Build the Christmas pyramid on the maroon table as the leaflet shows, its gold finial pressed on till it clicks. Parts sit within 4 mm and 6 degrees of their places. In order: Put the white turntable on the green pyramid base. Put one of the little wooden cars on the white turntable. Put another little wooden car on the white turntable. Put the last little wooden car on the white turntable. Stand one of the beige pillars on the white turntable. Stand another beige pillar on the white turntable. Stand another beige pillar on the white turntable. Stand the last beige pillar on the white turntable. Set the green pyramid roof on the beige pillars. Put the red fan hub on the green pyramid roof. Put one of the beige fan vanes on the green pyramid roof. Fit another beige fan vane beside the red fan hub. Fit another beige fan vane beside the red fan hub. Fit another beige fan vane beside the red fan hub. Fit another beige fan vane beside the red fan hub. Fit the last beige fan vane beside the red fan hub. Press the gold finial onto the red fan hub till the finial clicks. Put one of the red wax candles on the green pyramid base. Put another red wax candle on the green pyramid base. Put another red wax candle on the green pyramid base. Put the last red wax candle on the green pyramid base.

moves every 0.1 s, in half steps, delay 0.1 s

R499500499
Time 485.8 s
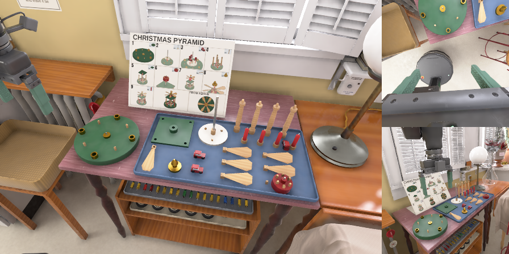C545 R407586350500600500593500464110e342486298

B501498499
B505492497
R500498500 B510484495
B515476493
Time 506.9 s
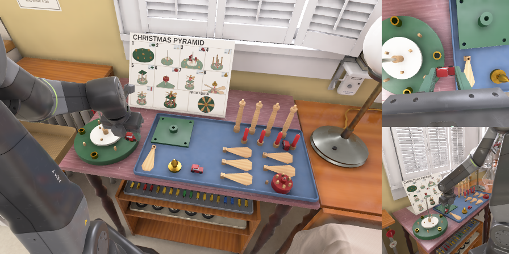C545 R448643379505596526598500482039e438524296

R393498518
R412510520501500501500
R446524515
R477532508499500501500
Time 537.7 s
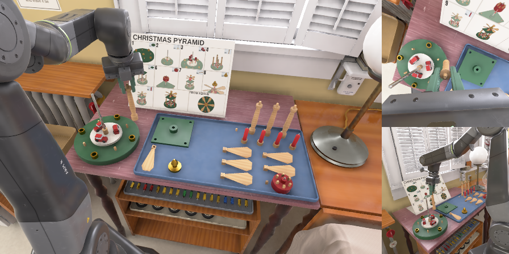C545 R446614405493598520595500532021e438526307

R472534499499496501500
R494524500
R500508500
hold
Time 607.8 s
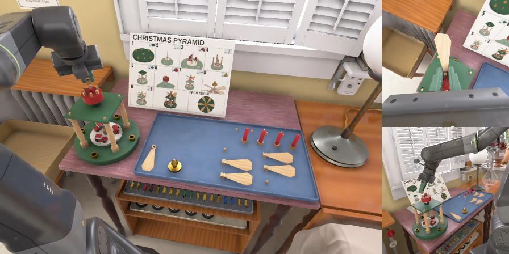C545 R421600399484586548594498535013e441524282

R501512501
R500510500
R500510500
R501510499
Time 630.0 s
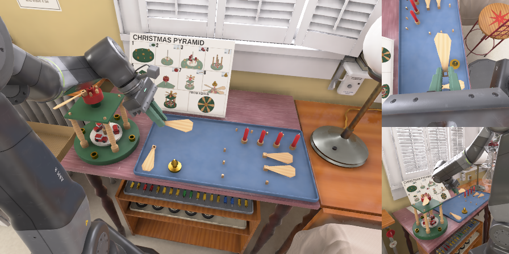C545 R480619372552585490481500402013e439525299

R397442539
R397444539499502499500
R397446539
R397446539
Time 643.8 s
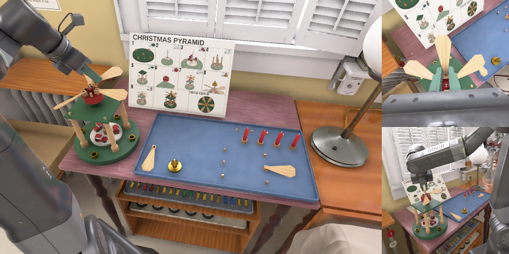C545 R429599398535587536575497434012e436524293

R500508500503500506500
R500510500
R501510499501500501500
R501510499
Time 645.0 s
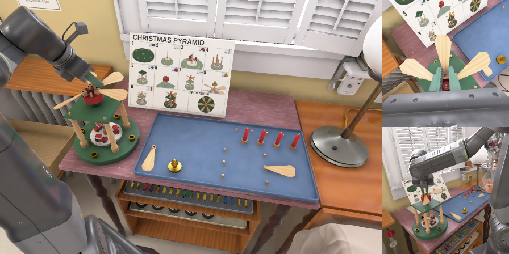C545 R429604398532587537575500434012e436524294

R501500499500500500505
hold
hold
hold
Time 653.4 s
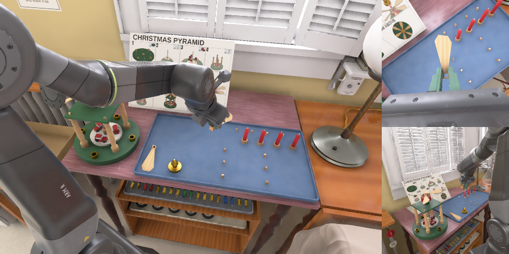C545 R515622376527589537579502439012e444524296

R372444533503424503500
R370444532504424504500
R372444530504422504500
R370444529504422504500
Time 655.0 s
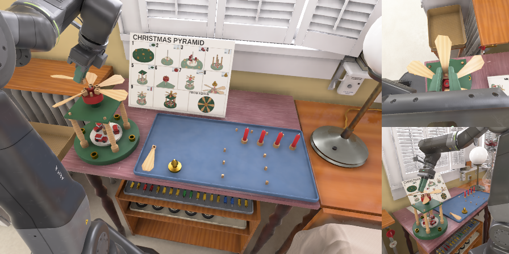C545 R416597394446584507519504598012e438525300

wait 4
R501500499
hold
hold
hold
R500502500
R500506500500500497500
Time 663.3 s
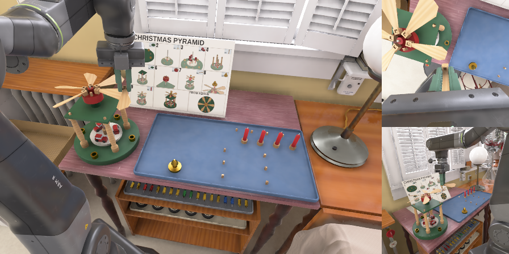C545 R451595382490599497597510522013e439524294

R420500534495482494500
R443506524497488497500
R471506511
R491502503500498500500
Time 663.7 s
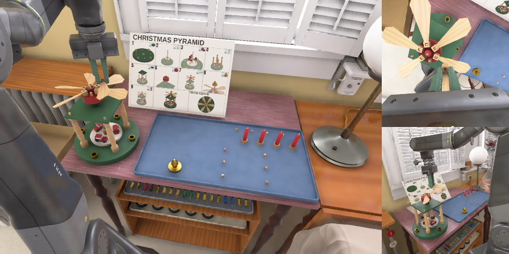C545 R435595389495600492594507533013e437525302

hold
hold
R492500497
R482500492
R471502489500498500500
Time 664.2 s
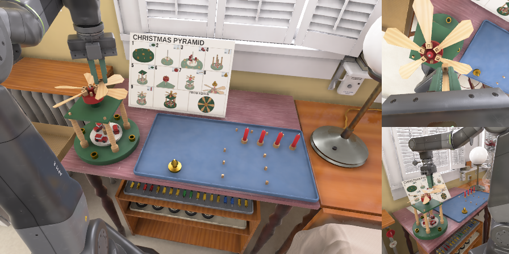C545 R435596389495600492594507533013e436525302

R466504488
R468508489
R478510491
R489516494501498501500
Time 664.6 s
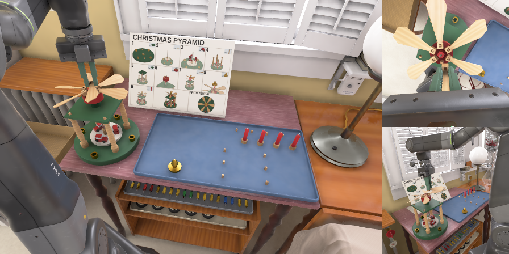C545 R428597387496600492594507534013e436525300

R497518497
R500512497
hold
hold
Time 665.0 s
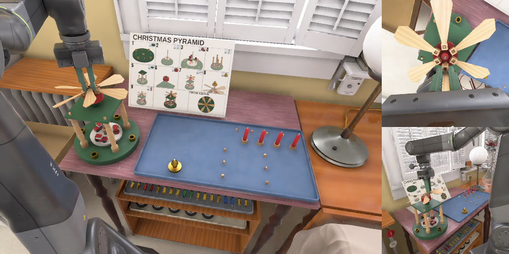C545 R426600386495600492593507535013e436525300

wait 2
R501502499499500499500
R501506499
R501508499
R501510499
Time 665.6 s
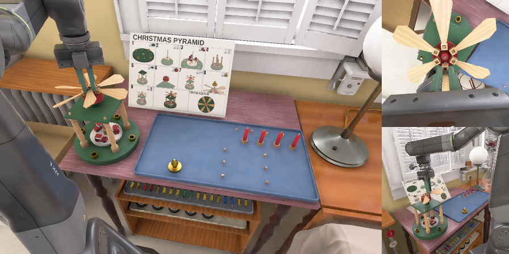C545 R426601386496600492593507535013e436525300

R501510499
R500510497
R500510497
R501508499
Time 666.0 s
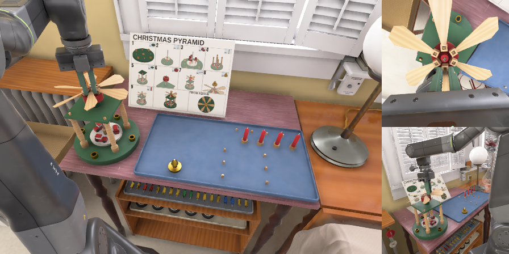C545 R426603386496600492593507535013e435525301

hold
hold
hold
R500498497500500500510
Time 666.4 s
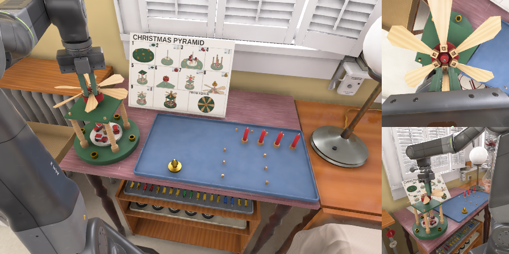C545 R426604386496600492593507535013e435525301

R500498497500500500505
hold
hold
hold
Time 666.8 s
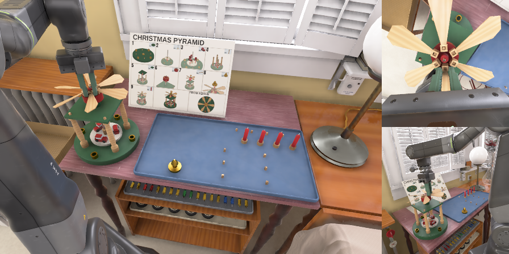C545 R426604386496600492593507535023e435525301

hold
R503488500
R506468500
R524460494
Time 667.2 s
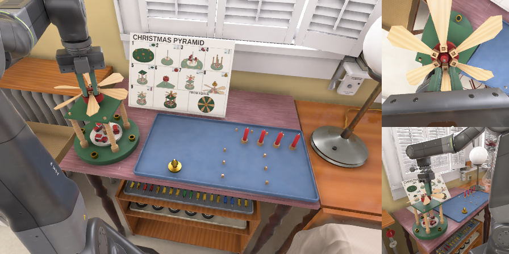C545 R426604386496600492593507535018e435525301

R557470479501500499500
R587490464503498497500
R608514451503498497500
R612540449503500497524
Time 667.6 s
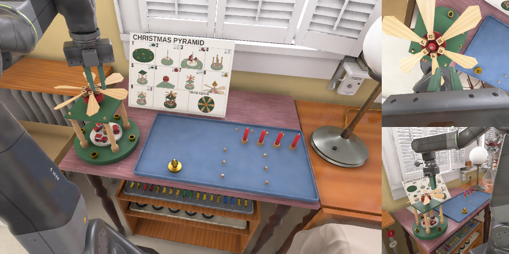C545 R434597383496600492593506535018e438524295

R606564452503498497500
R597580458504498496500
R593590462504498496500
R590594464506496497500
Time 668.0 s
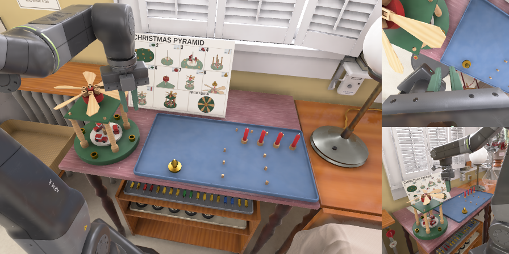C545 R460610372498600495593504536018e439524289

R589598466
R584600464503498497500
R579600467504498496500
R559592475
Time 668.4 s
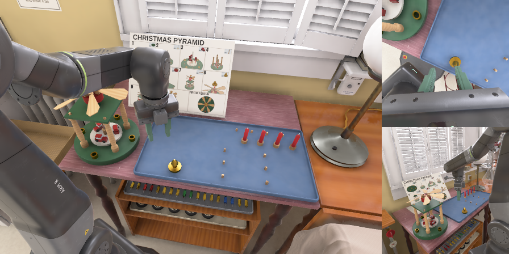C545 R479630364499600498592502538042e442524296

R534576487501498499500
R514550495501498499500
R503522497
hold
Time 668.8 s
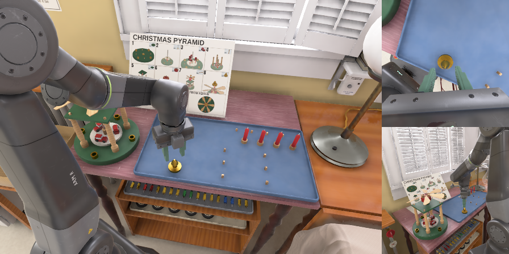C545 R488646361499600500592500540042e447526306

hold
hold
R499512499
R497526500
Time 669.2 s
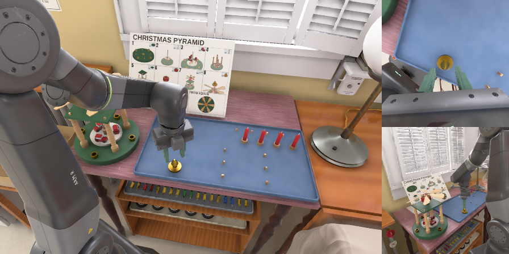C545 R487647361500600500592500540042e447526306

R497538500
R500542500
R500536500
R500526500
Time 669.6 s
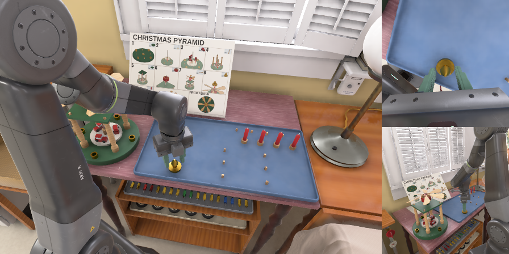C545 R487656361500600500592500540042e449527312

R499512499
hold
hold
R500500500500500500472
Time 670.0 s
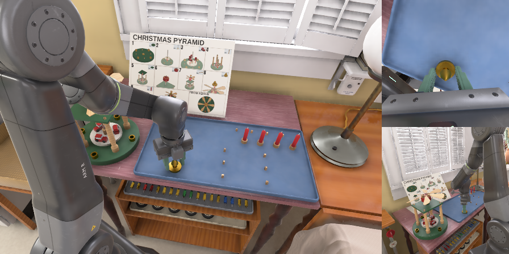C545 R487658361500600500592500540042e450528315

hold
hold
hold
hold
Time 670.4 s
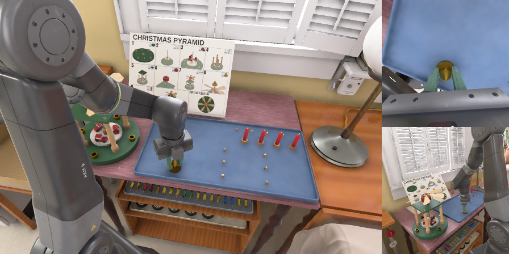C545 R487658361500600500592500540023e450528315

hold
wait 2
R497472500
R491444503500500500490
R471416508499502499500
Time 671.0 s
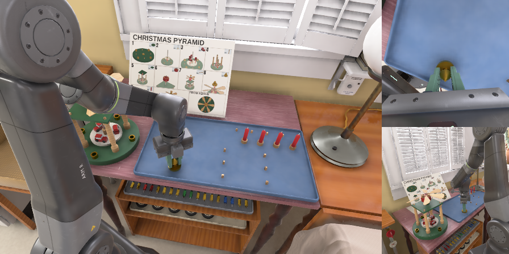C545 R487656361500600500592500540022e450528313

R450398514496502498500
R433388519494502500500
R427390522496504501500
R424390522496504501500
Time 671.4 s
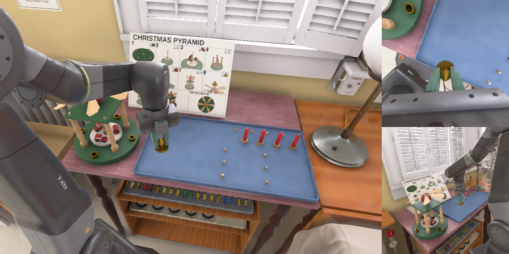C545 R475632365501600497592500538021e442524298

R424390522496502501500
R423392526496502501500
R420396532496504501500
R414408540
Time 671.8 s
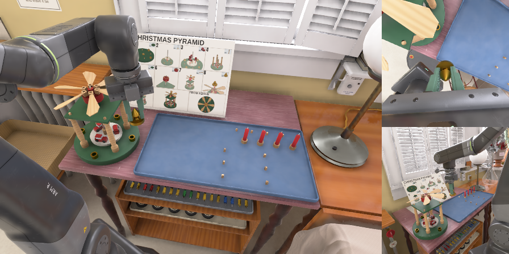C545 R461612369501600495593501536021e439524287

R409422553497502500500
R402442568499504501500
R399462576
R402484574499502501500
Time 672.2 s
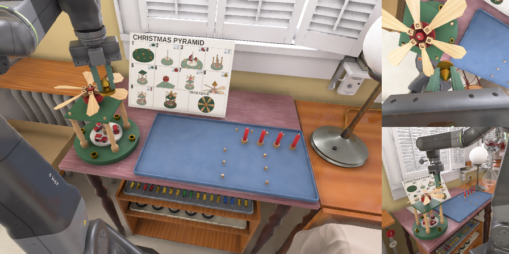C545 R439593382501600493594501533021e438524292

R413502563499502501500
R445522541
R477534519
R496524504
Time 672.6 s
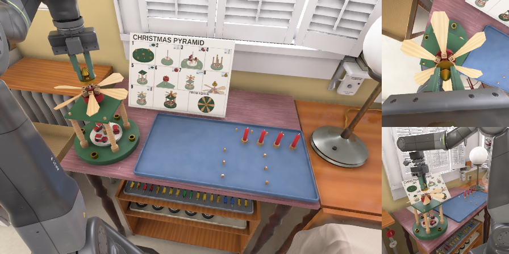C545 R424595393501600492595501533021e434526306

hold
R501500499
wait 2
R503502497507500502500
R503506494511500503500
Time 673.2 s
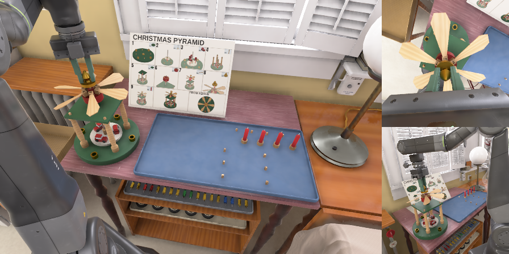C545 R423597394501600493595502533021e433526307

R504508493511500503500
R503508497
R501510499
R500512500
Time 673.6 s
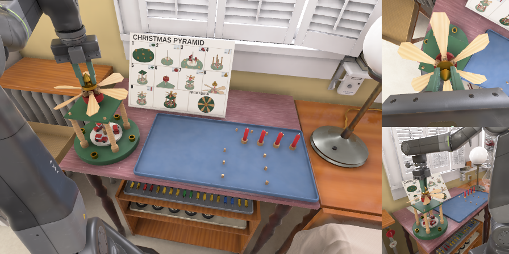C545 R424599393499600499595501533021e434525303

R501510499
hold
hold
R501506499
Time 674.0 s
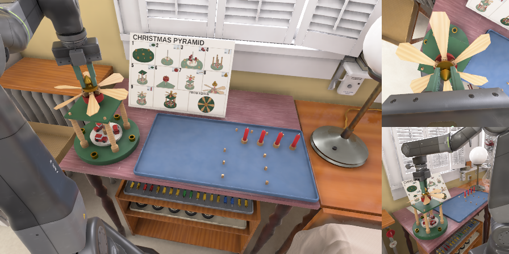C545 R424601393499600499595501533021e434525303

R501510499
R501514499
R500518500
R500522500
R501524499
R501524499
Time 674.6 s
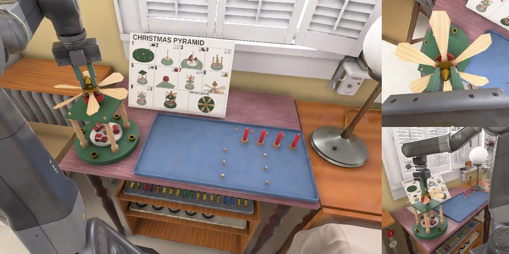C545 R424601393499600500595501533021e434525303

hold
hold
R500512500
R500504500497500500513
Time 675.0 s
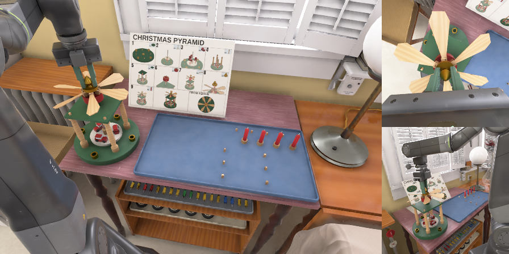C545 R424601393499600500595501533021e434525303

R500502500
hold
R500502497
R500496497
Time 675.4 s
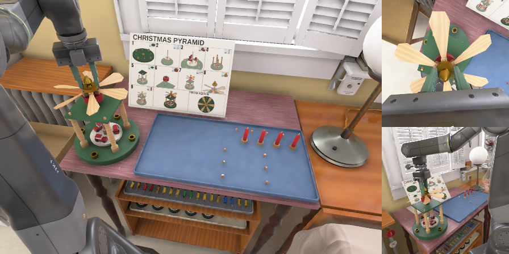C545 R424601393499600499595501533034e434525303

R501478499
R504456499
R514444500499500499500
R532448502496498496500
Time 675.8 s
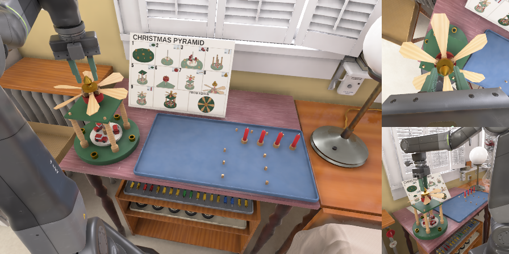C545 R424595393499600499595501533034e435525302

R571470505489494491500
R606496507481490485500
R623524508475488482500
R626542505474486481500
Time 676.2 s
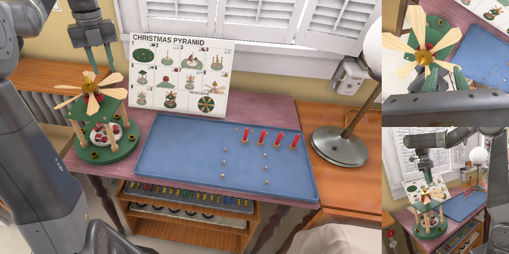C545 R441590394507599489593497538034e435526307

R624554504474486481500
R623558505474486481500
R622562503472486479500
R620564502472486479500
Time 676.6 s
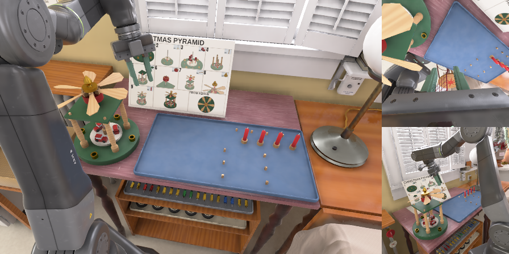C545 R468602396522593471588494548034e438529322

R619564501472486479500
R619564501474486481500
R617564502474484481500
R617564502472484479500
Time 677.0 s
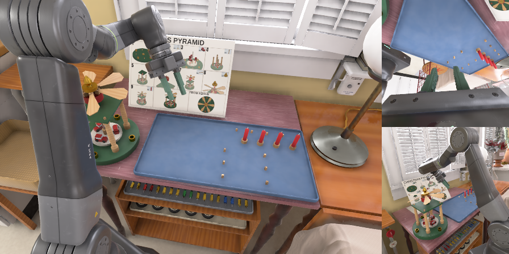C545 R493615396537582456582493557034e445536337

R617562502472484479500
R617562502474484481500
R617562502474484481500
R616562500474486481500
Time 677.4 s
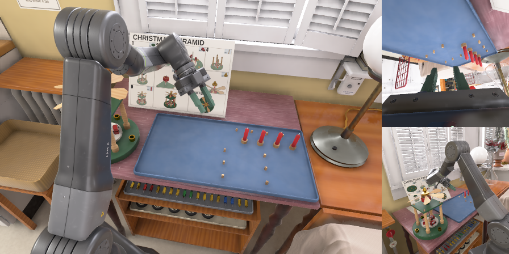C545 R518629397553565446574496567034e454547353

R613562498475486482500
R605558492479486484500
R580546482488490490500
R553532477493494496500
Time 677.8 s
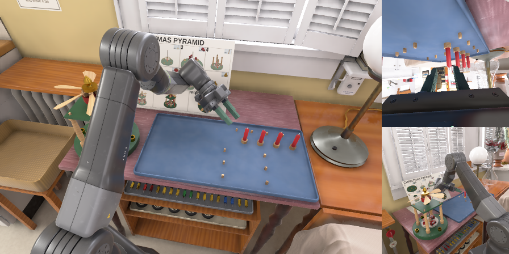C545 R542641396565548441568500574034e467561364

R526516484
hold
R500500500501500499500
hold
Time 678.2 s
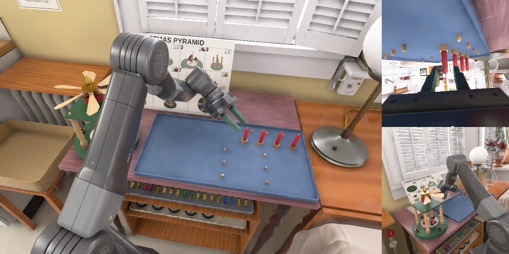C545 R547645394566547441566501575034e471564365

hold
R504502493501500501500
R512506483503500503500
R525516474
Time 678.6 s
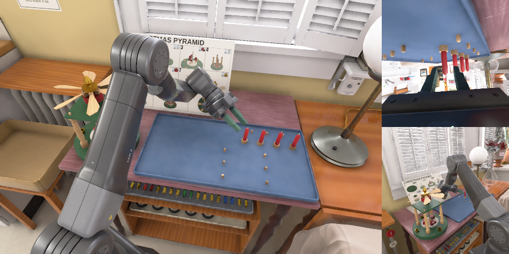C545 R547645393566547441567500575034e472564364

R532522470
R522516479
hold
hold
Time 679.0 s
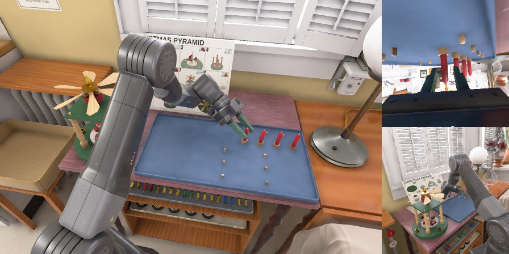C545 R553649388565548441567500575034e476564363

R499498499500500500476
hold
hold
hold
hold
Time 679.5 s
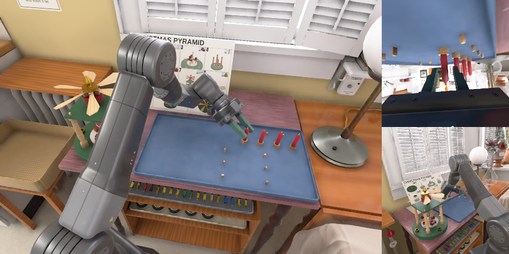C545 R552649388565548441567500575032e476564363

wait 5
R497498497
hold
hold
hold
R500478497
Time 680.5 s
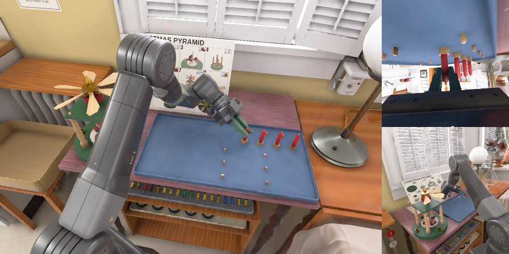C545 R552649388565548441567500575013e475564363

R494458497503502500500
R472456491506514500500
R442468486507530502500
R407484480513548502500
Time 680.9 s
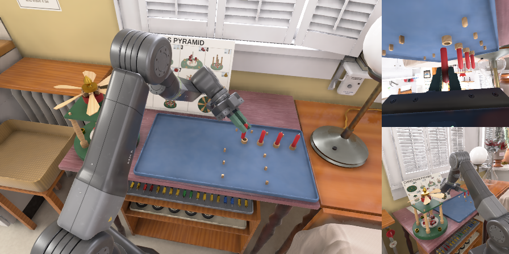C545 R548642387561550438572499570013e473560360

R380496475516562502500
R366504475517570503500
R363508478517574503500
R365508479515574505500
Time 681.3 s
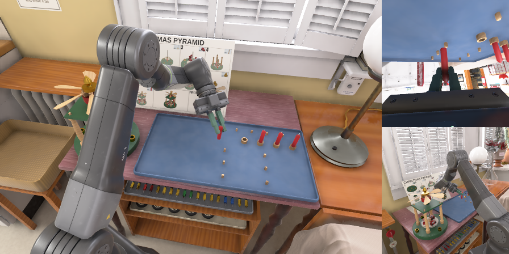C545 R527641383533557425593494537013e467558361

R366508483515574505500
R367506488513574505500
R367504493510574507500
R370500499505576509500
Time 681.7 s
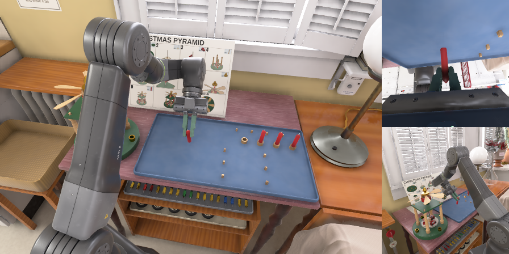C545 R498643379491566426599495484013e463553357

R375494505500576511500
R381486514492574515500
R382480521487570521500
R385476526481566524500
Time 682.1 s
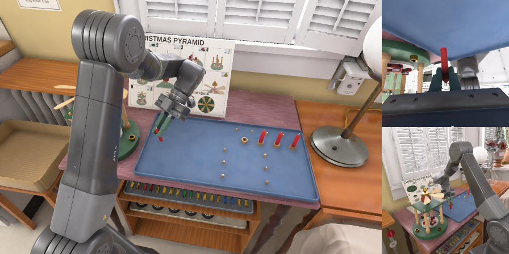C545 R468641381445562444572502431013e462548351

R390474529481558524500
R414488523485538517500
R442506514493520510500
R469510505
